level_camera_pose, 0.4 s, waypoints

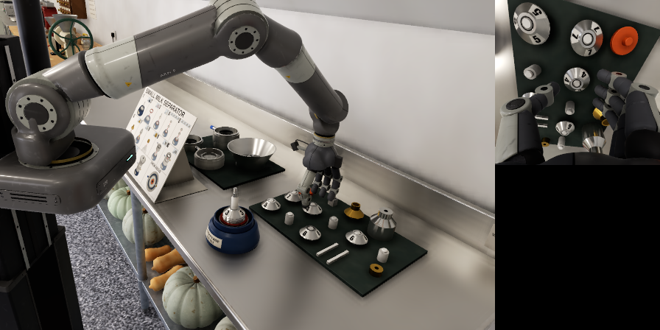R 241 546 940, 1 100 1, 69 -2 72, 65, tips 0 -45 176, 30 43 178, 0 43 178, -30 44 178. Base. Camera 620, 3 44 90, 100 -6 0
R560637485501600501569498572065t500500500i500500500m500500500r500500500 B500500500

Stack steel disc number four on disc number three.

R560646485501600501568498573066t500499500
